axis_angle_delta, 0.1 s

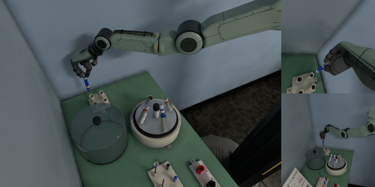R 918 32 1025, 10 0 -99, 99 -1 10, 8, tips 19 42 149, 31 68 150, 8 70 150, -14 51 68. Base. Camera 448 626 1669, 18 -63 -76, -97 -26 -2

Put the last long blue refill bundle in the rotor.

position: 0.0 0.0 1.9; gripper: 0.0; thumb: 0.2 1.3 -0.4; index: -0.2 -0.7 -0.3; middle: 0.0 -0.6 -0.2; ring: 0.0 0.0 0.0
